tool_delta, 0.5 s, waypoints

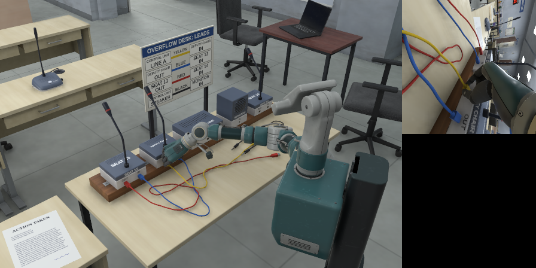R -144 1062 1394, -42 80 42, -70 1 -72, 3, tips 17 34 124, 16 58 125, 7 45 62, -11 43 56, -22 42 51. Base. Camera 1128, 0 55 84, 100 0 0

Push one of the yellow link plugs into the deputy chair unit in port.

R498499501500499500497t502524490i505474487m500500500r500499500l501500500 B500500500
